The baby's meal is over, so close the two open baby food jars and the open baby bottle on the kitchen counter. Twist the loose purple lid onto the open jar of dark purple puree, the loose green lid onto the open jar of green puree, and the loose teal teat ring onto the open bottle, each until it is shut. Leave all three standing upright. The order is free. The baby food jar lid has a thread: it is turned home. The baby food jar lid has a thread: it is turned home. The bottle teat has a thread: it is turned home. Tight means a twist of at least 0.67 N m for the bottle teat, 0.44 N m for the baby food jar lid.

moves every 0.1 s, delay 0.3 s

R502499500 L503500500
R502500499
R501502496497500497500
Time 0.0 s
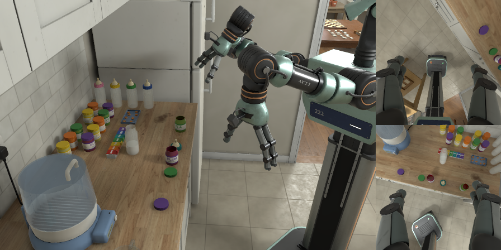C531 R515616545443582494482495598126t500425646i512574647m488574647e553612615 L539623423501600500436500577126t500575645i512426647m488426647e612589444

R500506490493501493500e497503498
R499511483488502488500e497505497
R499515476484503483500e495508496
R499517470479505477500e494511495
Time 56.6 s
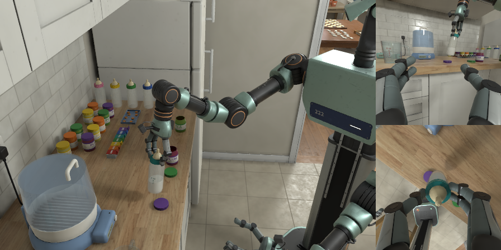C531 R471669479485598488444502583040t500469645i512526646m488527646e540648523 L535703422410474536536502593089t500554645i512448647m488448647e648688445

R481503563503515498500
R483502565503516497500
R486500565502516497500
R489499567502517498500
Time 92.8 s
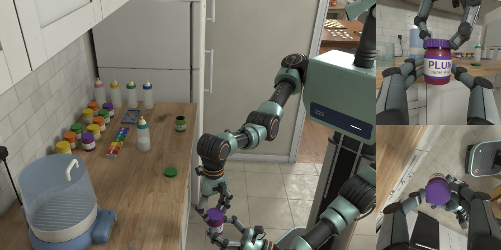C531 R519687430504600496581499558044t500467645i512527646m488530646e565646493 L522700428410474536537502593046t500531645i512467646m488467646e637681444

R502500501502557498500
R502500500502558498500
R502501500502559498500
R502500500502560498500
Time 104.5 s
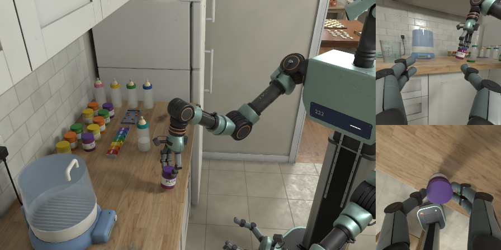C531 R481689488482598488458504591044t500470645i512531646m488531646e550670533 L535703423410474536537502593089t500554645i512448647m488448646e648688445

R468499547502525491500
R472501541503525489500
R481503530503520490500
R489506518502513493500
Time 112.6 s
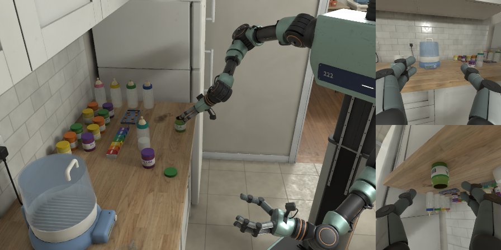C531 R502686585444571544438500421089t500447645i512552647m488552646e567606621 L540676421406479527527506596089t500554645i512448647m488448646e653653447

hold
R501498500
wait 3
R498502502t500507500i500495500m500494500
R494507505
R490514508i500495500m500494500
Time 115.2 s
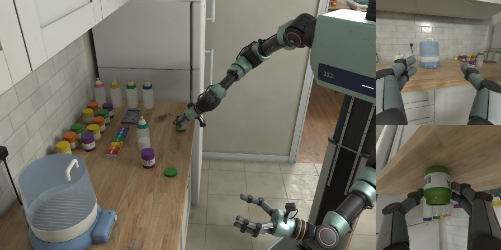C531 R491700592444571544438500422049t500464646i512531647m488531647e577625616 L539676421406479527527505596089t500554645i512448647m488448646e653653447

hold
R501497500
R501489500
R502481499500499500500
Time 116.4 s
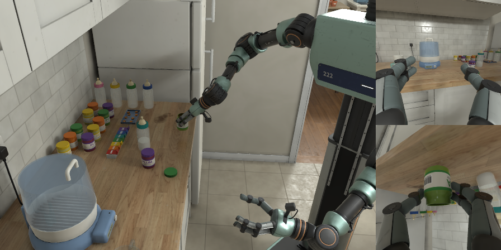C531 R495689576437572531456500410046t500466645i512530647m488529647e571615619 L539676421406479527527505596089t500554645i512448647m488448646e653653447

R515487431498474500500
R515487430498473500500
R514488430498473500500
R514488429498473500500
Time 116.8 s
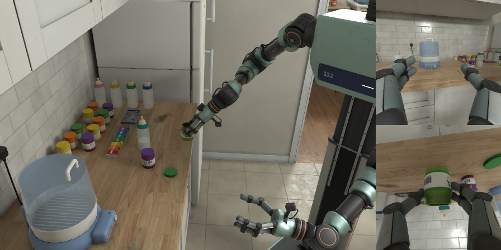C531 R501684543431573501496498400046t500466645i512530647m488529647e584636609 L540676421406479527527505596089t500554645i512448647m488448646e653653447

R514487431498473500500
R515487431498473500500
R514488432498474501500
R514488431498473501500
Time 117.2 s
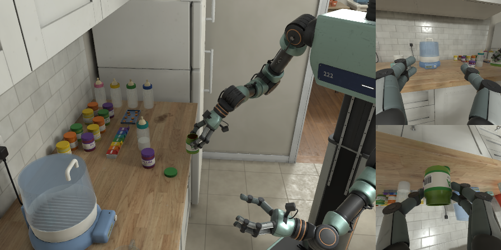C531 R506680516435573477529495404046t500466645i512530647m488529647e590649595 L539676421406479527527505596089t500554645i512448647m488448646e653653447

R514488430497473500500
R514487430497473500500
R513488432497474501500
R513488430497473501500
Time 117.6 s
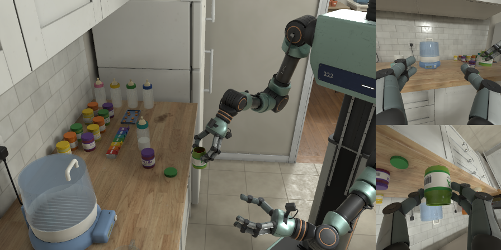C531 R512675487449571452562493422046t500466645i512530647m488529647e595659571 L540676421406479527527505596089t500554645i512448647m488448646e653653448

R513488431497473501500
R513487432497474501500
R512489439497477501500
R510490447498480501500
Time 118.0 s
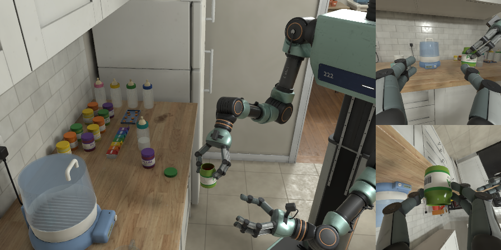C531 R518670453474568432589490456046t500466645i512530647m488529647e591658540 L540676421406479527527505596089t500554645i512448647m488448646e653653448

R507493463498485501500
R505495479499491501500
R503497492499496500500
hold
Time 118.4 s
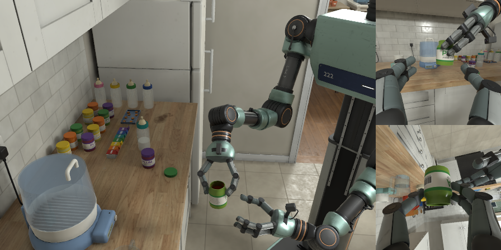C531 R522667429494566425598490484046t500466645i512530647m488529647e584651523 L540676421406479527527505596089t500554645i512448647m488448646e653653448

hold
hold
hold
hold
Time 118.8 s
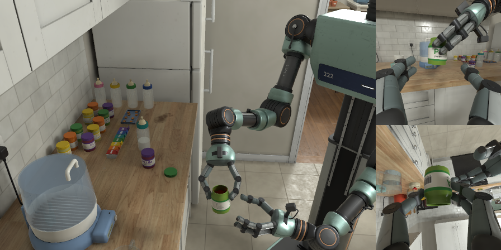C531 R523666427497565424599490487046t500466645i512530647m488529647e583649522 L540676421406479527527505596089t500554645i512448647m488448646e653653448

R500500501
hold
hold
hold
L497497502t500493500i500505500m500505500
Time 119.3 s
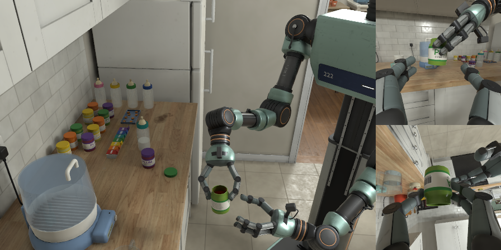C531 R523667427497565424599490487046t500466645i512530647m488529647e583649522 L540676421406479527527505596089t500554645i512448647m488448646e653653448

L492496504
L485495506i500505500m500505500
R501499502 L479494507i500505500m500505500
L475492508i500505500m500505500
L476492508t500499500i500505500m500505500
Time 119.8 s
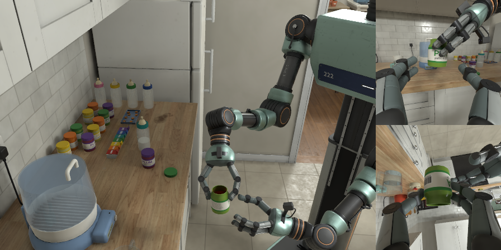C531 R523666427497565424599490487046t500466645i512530647m488529647e583649522 L537675422406479527527505596080t500548645i512452647m488451646e652653448

L482494507t500498500i500505500m500505500
L489496504t500497500i500505500m500505500
L496497502t500496500i500505500m500505500
Lt500495500i500505500m500505500
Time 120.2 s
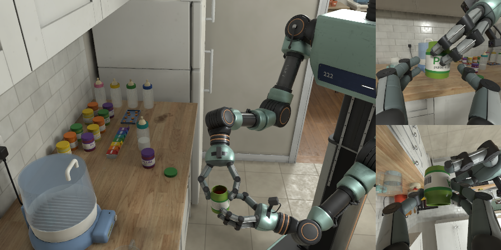C531 R523667427497565424599490487046t500466645i512530647m488529647e583650522 L527673425406479527527505596073t500547645i512457647m488457646e643648446

Lt500495500i500505500m500505500
Lt500495500i500505500m500505500
Lt500495500i500505500m500505500
Lt500495500i500505500m500505500
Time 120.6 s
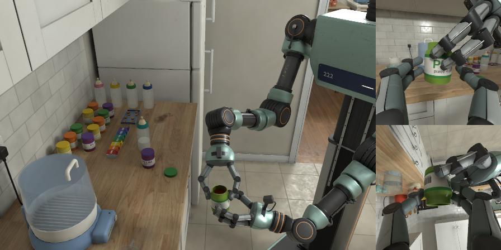C531 R523667427497565424599490487046t500466645i512530647m488529647e583650522 L525672425406479527527505596061t500542645i512463647m488463646e640645445

Lt500495500i500505500m500501500
Lt500495500i500500499m500499500
R501498500 Lt500499500i500501500m500501500
Lt500492499i500508499m500508499
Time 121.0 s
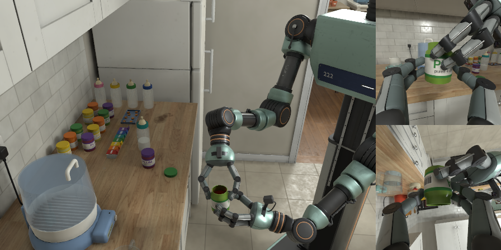C531 R523667427497565424599490487046t500466645i512530647m488529647e583650522 L525672425406479527527505596052t500536645i512467647m488467647e640645445

Lt500483496i500516497m500516497
Lt500476493i500521495m500520495
hold
Lt500476493i500521495m500520495
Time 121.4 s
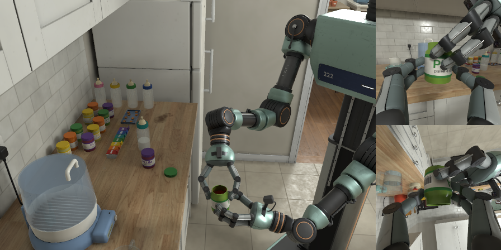C531 R523667427497565424599490487046t500467645i512530647m488529647e583650522 L525672425406479527527505596048t500533645i512468647m488468647e640645445

Rt500518495i500485496m500485496
Rt500506499i500495499m500495499
Rt500499500i500501500m500501500
Rt500498500i500502500m500502500
Rt500497500i500503500m500503500
R501499501t500496500i500504500m500504500
Rt500489500i500513500m500513500
Rt500483500i500519500m500520500
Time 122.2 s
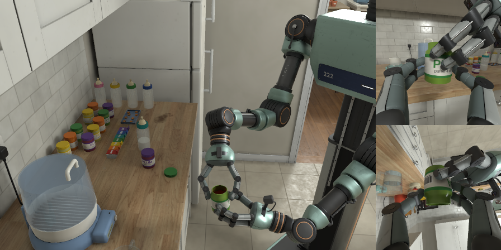C531 R523666427497565424599490487050t500464645i512532647m488531647e583650522 L525672425406479527527505596047t500533645i512469647m488469646e640645445

Rt500487500
hold
Ri500503500
Rm500501500 L501498501
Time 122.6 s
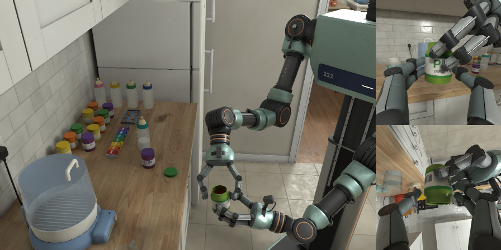C531 R523666427497565424599490487073t500454645i512544647m488543647e583650522 L525672425406479527527505596047t500533645i512469647m488469646e640646445

hold
hold
hold
R501498502
R501495504
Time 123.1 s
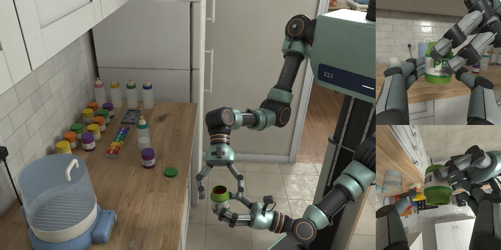C531 R523667427497565424599490487089t500447645i512553647m488553647e583650522 L525673425406479527527505596047t500533645i512469647m488469646e640645445

R502488512
R502482522501500501500
R499483530503500502500
R494489535505499503500
R486502540510499506500
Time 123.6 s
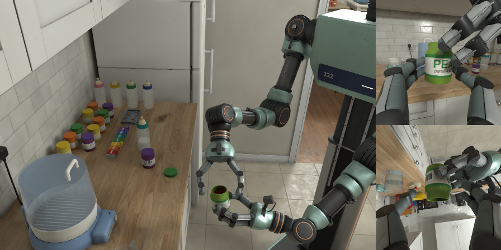C531 R523664431496565424599490487089t500447645i512553647m488553647e583650523 L525673425406479527527505596047t500533645i512469647m488469646e640645445

R478514544514498508500
R473522548518498508500
R470526552520498507500
R469527554521498505500
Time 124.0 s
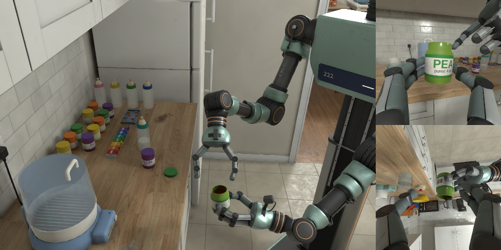C531 R519662446492572432599499487089t500447645i512553647m488553647e580652531 L525672425406479527527505596047t500533645i512469647m488469646e640645445

R469527554521499503500
R468527555522499501500
R469527553521500499500
R468527554520501496500
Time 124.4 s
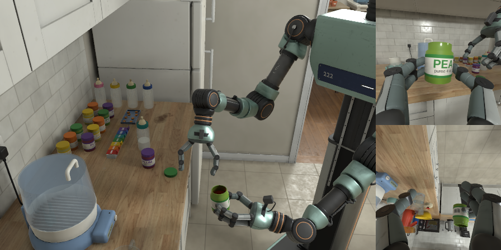C531 R505673468488588454599510492089t500447645i512553647m488553647e571651541 L525672425406479527527505596047t500533645i512469647m488469646e640645445

R469526552518502494500
R472524548516504493500
R476521542514504493500
R484514529510503495500
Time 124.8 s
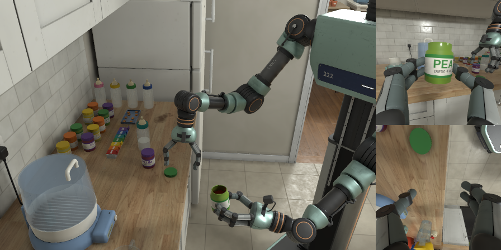C531 R492685491491598481600508495089t500447645i512553647m488553647e562646546 L525672425406479527527505596047t500533645i512469647m488469646e640645445

R490507518506502497500
R497502508
hold
R502499500
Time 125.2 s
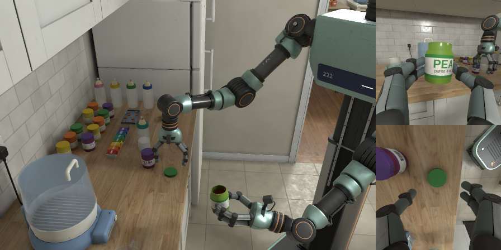C531 R482694507500600499600500491089t500447645i512553647m488553647e553639546 L524673425406479527527505596047t500533645i512469647m488469646e640645445

hold
Rt500505500i500496500m500496500
R502502500
R502506500i500496500m500495500
R502514500t500502500i500496500m500495500
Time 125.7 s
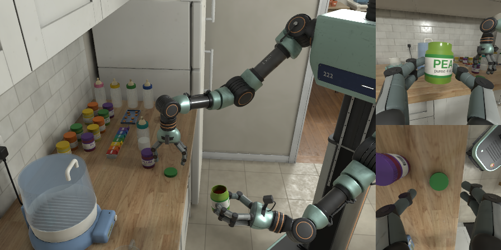C531 R482694508500600500600500490089t500447645i512553647m488553647e552638546 L525672425406479527527505596047t500533645i512469647m488469646e640645445

R501520500i500495500m500495500
R502523500t500502500m500495500
R502521500t500503500i500495500m500495500
R502517500t500503500i500495500m500495500
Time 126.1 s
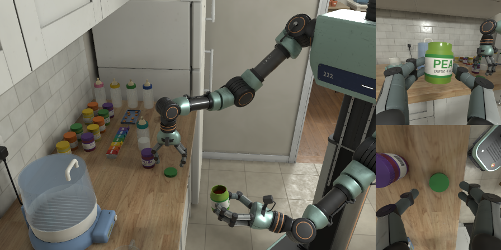C531 R481698508500600500600500490079t500452645i512548647m488547647e552638545 L525672425406479527527505596047t500533645i512469647m488469646e640645445

R501509500t500503500i500495500m500495500
Rt500503500i500495500m500495500
R502500501t500505500i500495500m500495500
Rt500505500i500495500m500495500
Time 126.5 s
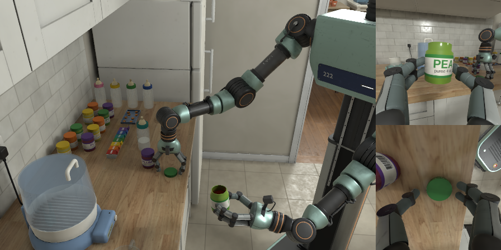C531 R481707508501600500600499490071t500454645i512543647m488542647e552638543 L524673425406479527527505596047t500533645i512469647m488469646e640645445

Rt500505500i500495500m500495500
Rt500505500i500495500m500495500
Rt500505500i500495500m500495500
Rt500505500i500495500m500495500
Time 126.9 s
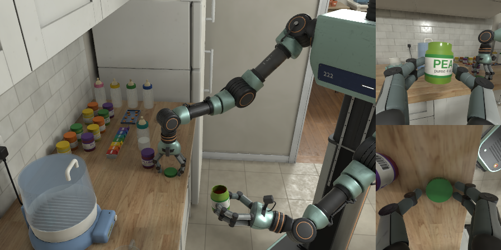C531 R482708508500600500600500490062t500459645i512539647m488537647e552638543 L525672425406479527527505596047t500533645i512469647m488469646e640645445

Rt500505500i500495500m500495500
Rt500505500i500495500m500495500
Rt500499500i500495500m500499500
Rt500499500i500495500
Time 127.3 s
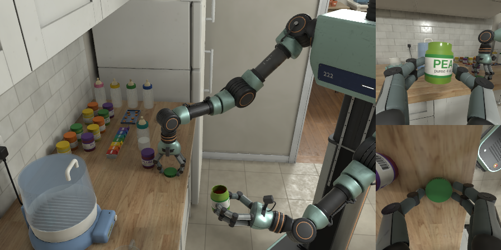C531 R482708508501600500600499490052t500465645i512536647m488533647e552638543 L525672425406479527527505596047t500533645i512469647m488469646e640645445

Rt500509498i500494499m500493498
Rt500520495i500488497m500486497
Rt500526492i500482496m500481495
Ri500482495
Ri500480495m500480495
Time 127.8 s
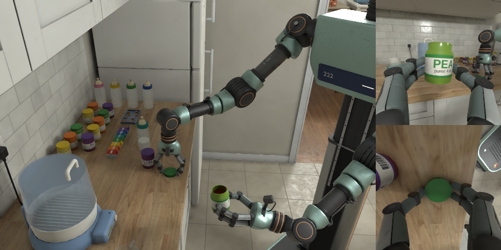C531 R482708508501600500600499490048t500466645i512532647m488531647e552638543 L525672425406479527527505596047t500533645i512469647m488469646e640645445

R501499501
R501493501
R502485500
R504475495500499500500
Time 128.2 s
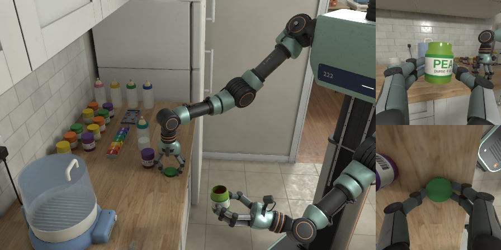C531 R482708508501600500600499490045t500469645i512532646m488530646e552638543 L525672425406479527527505596047t500533645i512469647m488469646e640645445

R507468489499496500500
R513462476497492499500
R519459465496489499500
R523455455496486498500
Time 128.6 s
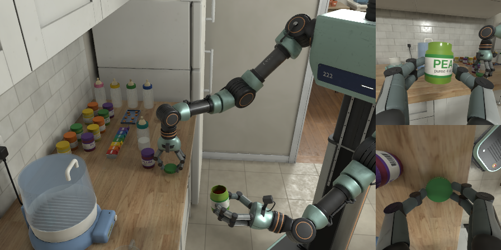C531 R482701507500600500600500491045t500469645i512532646m488530646e553638544 L524673425406479527527505596047t500533645i512469647m488469646e640645445

R526453449495485497500
R528453445494484497500
R527457446495485497500
R527460445495485497500
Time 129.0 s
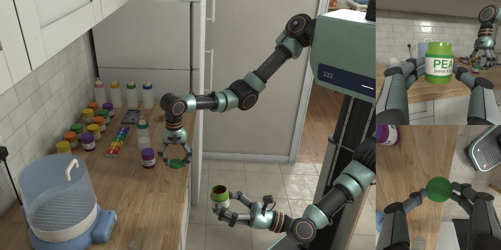C531 R490684491503600494600497509045t500469645i512532646m488530646e554639539 L525672425406479527527505596047t500533645i512469647m488469646e640645445

R527465446495485497500
R528469446495484496500
R527473447495485496500
R528477446494485496500
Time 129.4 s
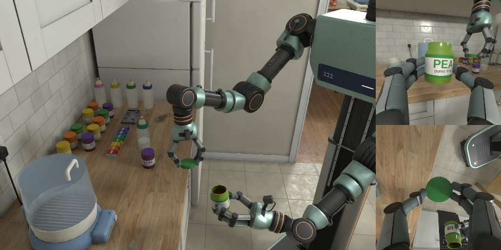C531 R501667468509599488595495530045t500469645i512532646m488530646e556633523 L525672425406479527527505596047t500533645i512469647m488469646e640645445

R527481448495485496500
R525486452495487497500
R521489459496490497500
R515494473497493498500
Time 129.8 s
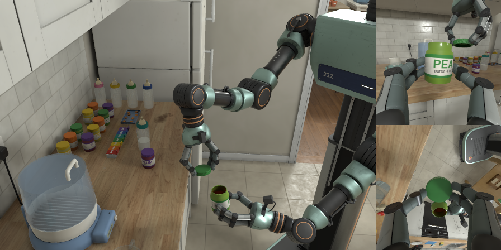C531 R513656442519597484584492554045t500469645i512532646m488530646e558619505 L525673425406479527527505596047t500533645i512469647m488469646e640645445

R509495483498496499500
R505499494
R502498500499500500500
hold
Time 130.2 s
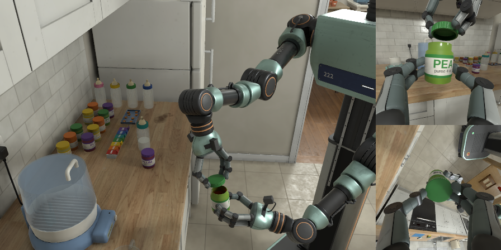C531 R519654429524595483577492563045t500469645i512532646m488530646e559609498 L525673425406479527527505596047t500533645i512469647m488469646e640645445

R501499502
hold
hold
hold
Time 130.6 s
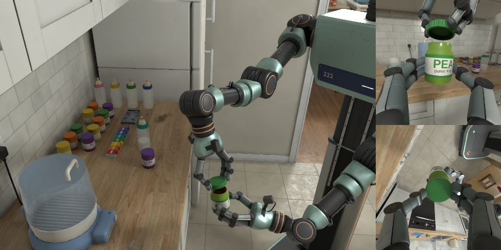C531 R519653428525595482577492563045t500469645i512532646m488530646e559607497 L525673425406479527527505596047t500533645i512469647m488469646e640646445

hold
R503498503
hold
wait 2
R503502501
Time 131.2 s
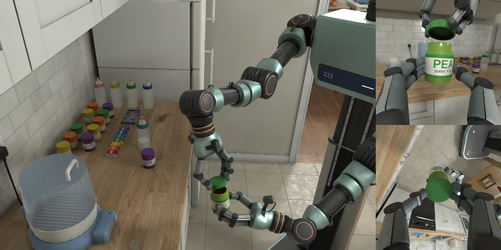C531 R520653428525595482577492563045t500469645i512532646m488530646e559607498 L525673425406479527527505596047t500533645i512469647m488469646e640645445

R503506500500499499500
R503508500
R502505501
R502505501
R503504501
